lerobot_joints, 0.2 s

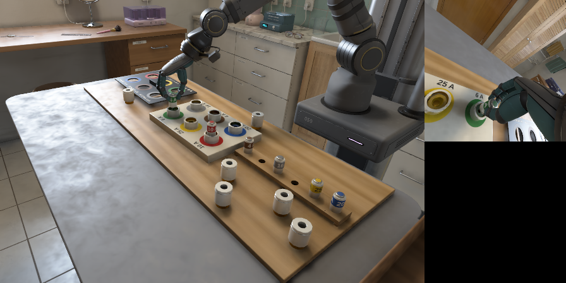R joints 28 28 0 94 2 21 -3, 542 -244 92, 0 -1 -100, 89 -45 0, 14, tips 14 27 104, 20 53 105, 5 54 105. Torso joints 498. Base. Camera 938 408 408, -55 -66 -52, -78 62 4
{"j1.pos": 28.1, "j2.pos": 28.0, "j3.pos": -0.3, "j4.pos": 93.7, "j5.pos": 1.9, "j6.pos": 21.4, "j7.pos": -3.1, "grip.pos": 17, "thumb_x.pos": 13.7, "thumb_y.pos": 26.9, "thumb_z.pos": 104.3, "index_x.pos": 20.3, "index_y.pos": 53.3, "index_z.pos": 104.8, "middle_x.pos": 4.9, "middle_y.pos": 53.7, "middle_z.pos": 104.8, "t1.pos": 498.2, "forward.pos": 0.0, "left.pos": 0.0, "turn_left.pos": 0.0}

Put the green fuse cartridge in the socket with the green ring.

{"j1.pos": 28.1, "j2.pos": 28.7, "j3.pos": -0.3, "j4.pos": 94.1, "j5.pos": 1.9, "j6.pos": 20.3, "j7.pos": -3.1, "grip.pos": 1, "thumb_x.pos": 16.2, "thumb_y.pos": 47.9, "thumb_z.pos": 96.2, "index_x.pos": 18.4, "index_y.pos": 42.5, "index_z.pos": 101.1, "middle_x.pos": 4.6, "middle_y.pos": 43.2, "middle_z.pos": 100.1, "t1.pos": 498.2, "forward.pos": 0.1, "left.pos": -0.1, "turn_left.pos": 0.0}
